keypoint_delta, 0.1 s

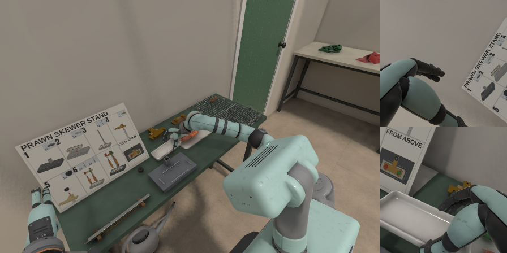R -116 662 681, -34 88 -32, -71 -1 71, 54, tips 12 0 105, 20 67 105, 5 67 105. L -339 425 215, -56 66 50, 28 72 -64, 81, tips 13 10 103, 20 -89 104, 5 -89 105. Base. Camera 727, -1 63 78, 100 2 0

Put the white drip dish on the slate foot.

R504472485487499510508499490t501524500i499487498m500488497 L500500499t500500500i500500500
